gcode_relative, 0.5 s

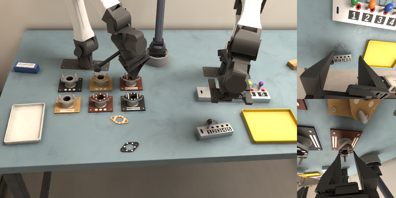R 168 -101 49, -25 42 -87, -88 -47 2, 39. L 331 218 112, -4 2 -100, 2 100 2, 75. Camera 1092 -63 793, -73 3 -68, -2 100 6

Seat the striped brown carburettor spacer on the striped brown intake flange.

T1 G91 G1 X-1.8 Y-5.4 Z-8.4 A-1.9 B0.5 C-0.4 S52.5
T2 G91 G1 X0.0 Y0.1 Z0.0
